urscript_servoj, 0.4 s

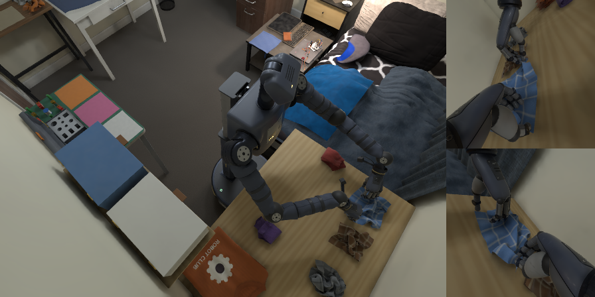R joints 50 13 -64 75 25 -57 37, 634 13 32, 8 3 -100, 92 37 9, 0, tips 18 48 121, 19 61 126, 4 52 123, -13 52 122, -28 53 109. L joints 50 23 -41 51 78 -64 -67, 657 178 10, 8 -2 -100, -34 94 -5, 40, tips 15 -19 124, 21 -74 125, 4 -74 125, -13 -75 122, -28 -77 109. Torso joints 720. Base. Camera 301 -566 1310, -29 33 -90, 79 62 -3
servoj([0.8707, 0.2269, -1.1127, 1.3149, 0.4357, -0.9935, 0.6406]) # right
rq_move(255) # right
set_thumb([0.018, 0.048, 0.121]) # right
set_index([0.019, 0.061, 0.126]) # right
set_middle([0.004, 0.052, 0.123]) # right
set_ring([-0.013, 0.052, 0.122]) # right
set_little([-0.028, 0.053, 0.109]) # right
servoj([0.8647, 0.4000, -0.7143, 0.8945, 1.3559, -1.1148, -1.1697]) # left
rq_move(149) # left
set_thumb([0.015, -0.019, 0.124]) # left
set_index([0.021, -0.074, 0.125]) # left
set_middle([0.004, -0.074, 0.125]) # left
set_ring([-0.013, -0.075, 0.122]) # left
set_little([-0.028, -0.077, 0.109]) # left
set_torso([0.720])
set_base([0.000, 0.000, 0.0000])

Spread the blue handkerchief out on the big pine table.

servoj([0.8722, 0.2238, -1.1129, 1.3066, 0.4385, -0.9900, 0.6374]) # right
set_thumb([0.019, 0.071, 0.108]) # right
set_index([0.020, 0.040, 0.118]) # right
set_middle([0.004, 0.050, 0.121]) # right
servoj([0.8580, 0.3735, -0.7090, 0.8263, 1.3618, -1.0906, -1.2257]) # left
set_index([0.021, -0.075, 0.125]) # left
set_base([0.000, 0.000, -0.0003])
